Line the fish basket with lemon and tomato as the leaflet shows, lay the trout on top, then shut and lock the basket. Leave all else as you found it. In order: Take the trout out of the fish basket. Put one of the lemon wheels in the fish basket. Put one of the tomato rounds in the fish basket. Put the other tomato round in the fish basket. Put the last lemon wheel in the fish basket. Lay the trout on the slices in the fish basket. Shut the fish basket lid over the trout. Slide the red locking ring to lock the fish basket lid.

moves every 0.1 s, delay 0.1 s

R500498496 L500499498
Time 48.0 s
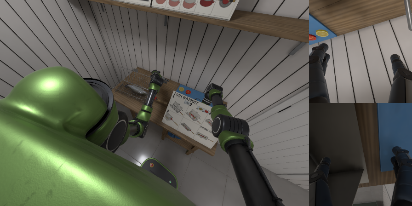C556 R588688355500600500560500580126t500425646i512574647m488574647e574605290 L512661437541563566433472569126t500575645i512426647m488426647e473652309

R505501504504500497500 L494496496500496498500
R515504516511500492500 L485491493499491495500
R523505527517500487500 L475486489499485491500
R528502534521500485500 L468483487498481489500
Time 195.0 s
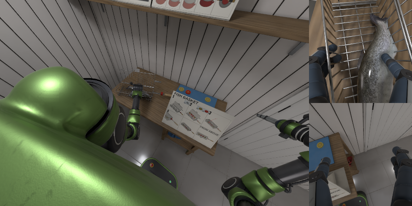C556 R651625303549574546569500427126t500425646i512574647m488574647e588648234 L444700422450582527546499589089t500554645i512444647m488453647e461655305

Lt500471498i500525499m500520498
L499502496t500467496i500529498m500523497
L499502497t500471497i500527498m500520498
L499502497t500468496i500530498m500522497
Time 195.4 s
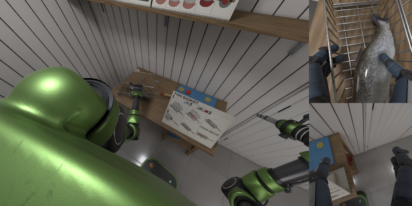C556 R651625303549574546569500427126t500425646i512574647m488574647e588648234 L443700422449582526545500589070t500543645i512451647m488461646e461655305

L499501498t500504502i500507500m500496501
Lt500514502i500502500m500488501
Lt500514502i500504500m500488501
L499501498t500509501i500506500m500490501
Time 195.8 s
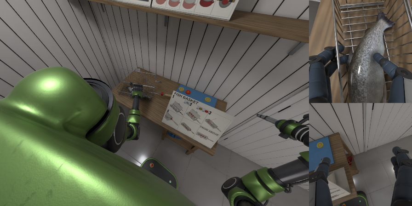C556 R651625303549574546569500427126t500425646i512574647m488574647e587648234 L443700421449582525545501589061t500539645i512457647m488466646e461655305

L498501497m500491500
Lt500502500i500508499m500491500
Lt500500499i500508499m500490500
Lt500498500i500507499
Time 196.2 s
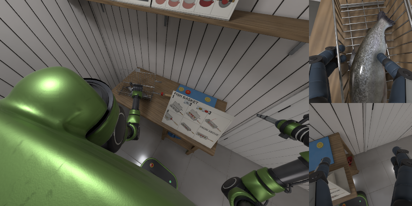C556 R651625303549574546569500427126t500425646i512574647m488574647e587648233 L443700421449582525545501589068t500545646i512461647m488460647e461655305

Lt500497500m500502500
Lt500496500i500504500m500505500
Lt500495500m500506500
Lt500495500i500503500
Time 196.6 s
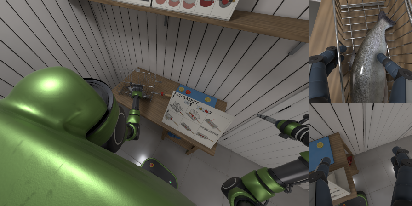C556 R651625303549574546569500427126t500425646i512574647m488574647e587648233 L443701421449582525545501589066t500544645i512463646m488459647e461655305

Lt500497500i500504500m500501500
L499502499t500497500i500498500
L498502499t500495500i500500501m500502500
L498503499i500503500m500503500
L497504498t500490499i500508499m500507499
Lt500484497i500513498m500512498
L497503497t500484497i500514498m500512498
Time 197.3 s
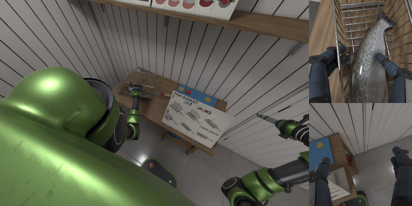C556 R651625303549574546569500427126t500425646i512574647m488574647e587648234 L442701421448582525545501589059t500540645i512464646m488463646e461655305

Lt500481497i500516498m500516498
L498502498t500486498i500513498m500514499
L498502498t500484497i500514498m500516498
L498502498t500488498m500515498
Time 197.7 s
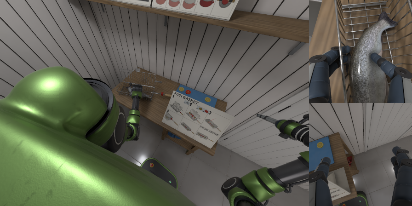C555 R651625303549574546569500427126t500425646i512574647m488574647e587648234 L442701420448582524545502589044t500530644i512472646m488467646e461655305

L498502498t500485496i500514497m500517497
L498502498t500488498i500512498m500515498
L497502498t500485496i500513497m500517497
Lt500484496i500513497m500517497
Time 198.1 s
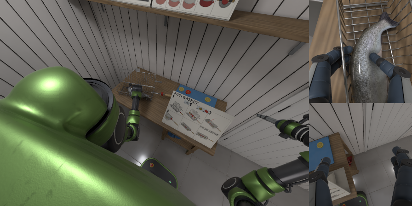C555 R651625303549574546569500427126t500425646i512574647m488574647e587648234 L442701420448582524545502589038t500528644i512476646m488470646e461655304

Lt500483495i500513496m500518496
hold
Lt500484495i500512496m500518496
Lt500484495i500512497
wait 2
L495501502500504500500t500481494i500514496m500520496
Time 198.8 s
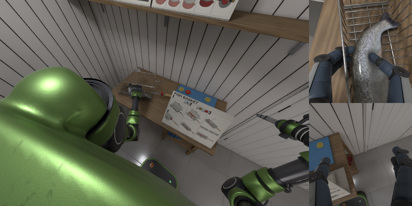C555 R651625303549574546569500427126t500425646i512574647m488574647e587648234 L441701419448582524544502590034t500526644i512479645m488472646e461655304

L491501503500506500500t500477491i500517494m500523494
L487501504500508500500t500476491i500517494m500524494
L484501504501509500500t500475491i500517494
L483501504501510500500m500522493
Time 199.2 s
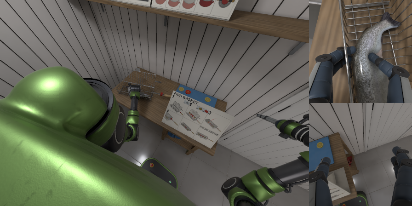C556 R651625303549574546569500427126t500425646i512574647m488574647e587648234 L439701420450582526549502587029t500525644i512483645m488475646e460655304

L483501504501510500500t500476490m500522493
L483500504500510500500t500475490i500516494
L483500504500510500500m500522493
L483500504500511501500
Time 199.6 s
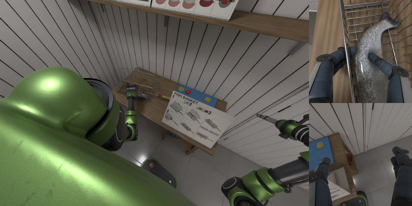C556 R651625303549574546569500427126t500425646i512574647m488574647e587648234 L435701421453583531556502582028t500524644i512484645m488475646e458655303

L484500504500510501500
L488500503501508501500m500522493
hold
L496500500
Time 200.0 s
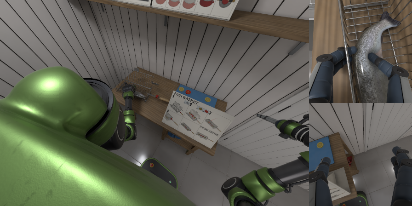C556 R651625303549574546569500427126t500425646i512574647m488574647e587648233 L430701423455582535563502577028t500524644i512484645m488476646e456655304

L498500499500502500500
hold
hold
L501499501
L502499502t500482494i500508497m500516496
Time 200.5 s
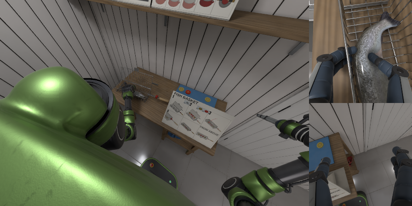C556 R651625303549574546569500427126t500425646i512574647m488574647e587648233 L430701423455582535564502577027t500524644i512484645m488476646e456655304

L503498503t500495499i500496500m500504499
L503498502t500505502i500488502m500497501
L502498502501499500500t500508501i500486501m500494500
L501499501501497500500i500488501
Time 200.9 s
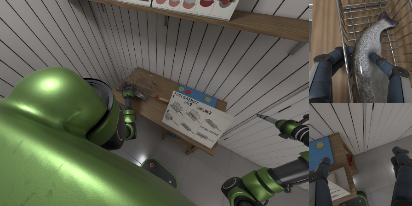C556 R651625303549574546569500427126t500425646i512574647m488574647e587648233 L431701424456582536564502577039t500530646i512476646m488472647e456655305

L500499501501496500500t500506500i500487500m500493500
L499499501501496500500t500505500i500488500m500493500
L499499501501495500500t500506500i500486500m500491500
L498499501501495500500t500506500i500485500
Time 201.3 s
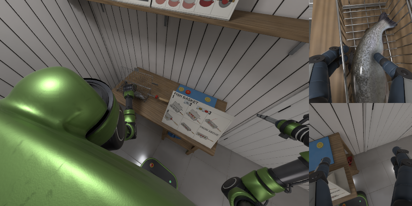C556 R651625303549574546569500427126t500425646i512574647m488574647e587648233 L432700424455582535561500579055t500538646i512467646m488465647e456655305

L499499502500495500500t500506500i500484500m500496500
L499499502500495499500t500508500i500492500m500496500
L500499503501495499500i500501500
L500499502501494499500t500507499i500502500m500495500
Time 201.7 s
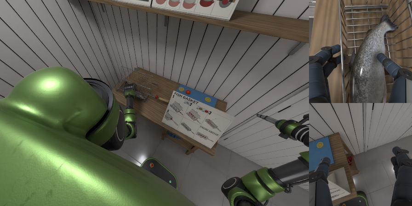C556 R651625303549574546569500427126t500425646i512574647m488574647e587648233 L432700425453582533557500582073t500546645i512452646m488459646e457654306

L500499502501494500500i500502500
L499499502501495500500t500506499i500498500m500495500
L499498502501495500500t500504500
L499498502501495500500t500505500i500495500m500495500
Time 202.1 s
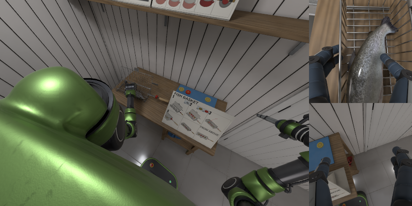C556 R651625303549574546569500427126t500425646i512574647m488574647e587648233 L432700426452582531552498585081t500552644i512454646m488454647e457654307

L499498502501495499500m500496500
L499498502501495499500t500504500i500495500m500495500
L499498503501495499500t500504500i500496500m500496500
L499498503501495500500t500504501i500495500m500495500
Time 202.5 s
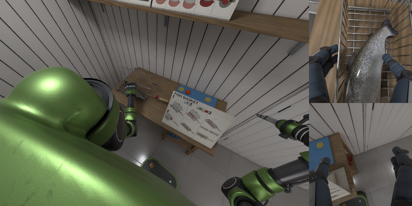C556 R651625303549574546569500427126t500425646i512574647m488574647e587648233 L431700427451582529547497588091t500557645i512449646m488449647e458653309

L500499502501496500500t500501501i500496500m500495500
L500499502t500500501i500495500m500495500
L501499501t500501500i500496500m500495500
L501498501t500503500i500495500m500495500
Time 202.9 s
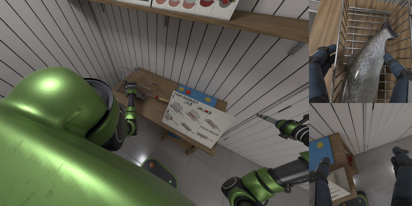C556 R651625303549574546569500427126t500425646i512574647m488574647e587648233 L431699428450582528544497590098t500559646i512444647m488444647e458653310

Li500495500m500495500
Lm500497500
Lt500501500i500498500
Lt500504500i500497500m500497500
L500499500
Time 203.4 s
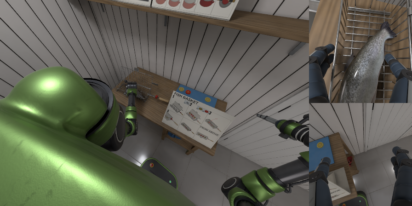C556 R651625303549574546569500427126t500425646i512574647m488574647e587648233 L432699428450582528544496590106t500562646i512438647m488439647e458653310

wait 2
Lt500502500i500497500m500497500
Lt500502500
hold
Lm500499500
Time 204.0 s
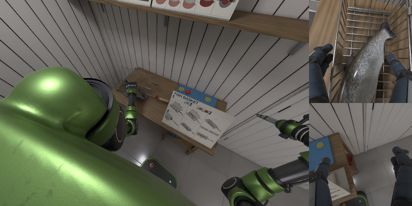C556 R651625303549574546569500427126t500425646i512574647m488574647e587648233 L432699429450582528544496590117t500568645i512433647m488433647e458653311

Lt500504500i500496500m500496500
L500498500
hold
hold
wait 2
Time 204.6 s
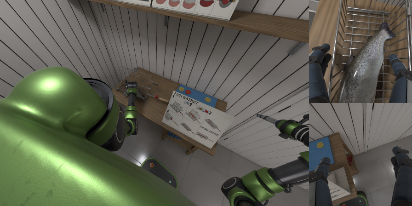C556 R651625303549574546569500427126t500425646i512574647m488574647e587648233 L432699429450582528544496590125t500572645i512429646m488429647e458653311

L502487498t500499500i500501500m500501500
L505476497t500495500i500504500m500504500
L508464496t500488500i500512500m500512500
L510461494t500488500i500512500m500511500
L515465494499500499500t500488500i500512500m500511500
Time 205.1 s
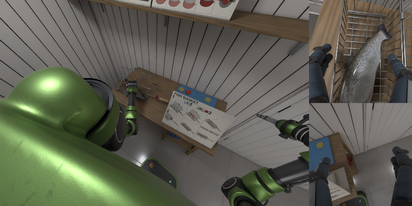C556 R651625303549574546569500427126t500425646i512574647m488574647e587648233 L433694428450582528544496590115t500567646i512434647m488434647e458653311

L521474495498500498500t500488500i500511500m500511500
L524483496497499496500t500488500i500512500m500511500
L523490497496499495500t500488500i500512500m500511500
L521495497495499493500t500488500i500512500m500511500
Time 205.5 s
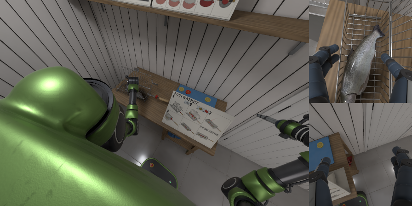C556 R651625303549574546569500427126t500425646i512574647m488574647e587648233 L438685427451583527544497590086t500551646i512449647m488448647e460653311

L519498497495500492500t500488500i500512500m500511500
L518499498494500491500t500488500i500512500m500511500
L517500498494500491500t500488500i500512500m500512500
L517500498494500491500t500495500i500505500m500511500
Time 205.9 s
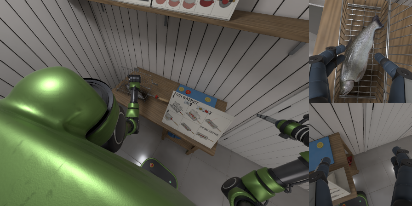C556 R651625303549574546569500427126t500425646i512574647m488574647e587648233 L445684427457588522543498590059t500537646i512463647m488461647e461652313

L516500498495499492500t500495500i500505500m500505500
L512500498496500494500t500498500i500501500
L507500498t500493499i500505499m500503499
Lt500499500i500502500m500502500
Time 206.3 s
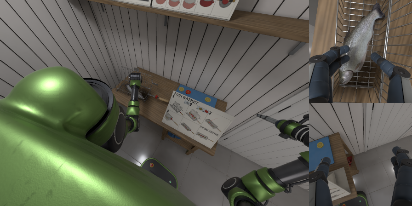C556 R651625303549574546569500427126t500425646i512574647m488574647e587648233 L450684426465592517543500591044t500530646i512469647m488469647e461650316

Li500502500m500502500
hold
hold
L494504497494499499500t500496500i500505500m500505500
L488509494487499498500t500495499i500503499m500504499
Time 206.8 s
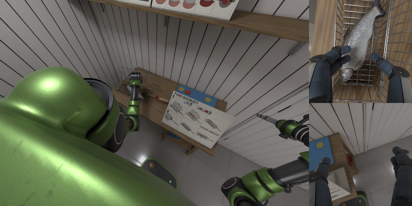C556 R651625303549574546569500427126t500425646i512574647m488574647e587648233 L451685426466593516543500590040t500529646i512472647m488472647e461650316

L484514492482498498500t500497500i500503500m500503500
L483516492481498498500t500496499i500503499m500503499
L487517494486499498500t500491497i500507498m500507498
L492517495491500499500t500498500i500501500m500501500
